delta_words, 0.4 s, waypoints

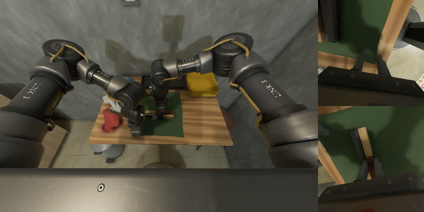R 5 559 350, 0 100 0, 1 0 100, 19. L -104 575 231, 0 100 0, -2 0 -100, 34. Base. Head 0 55. Camera 602, 0 82 57, 100 0 0

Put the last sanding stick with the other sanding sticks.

R right 0 tipaway 0 open 13 L right 0 B500500500
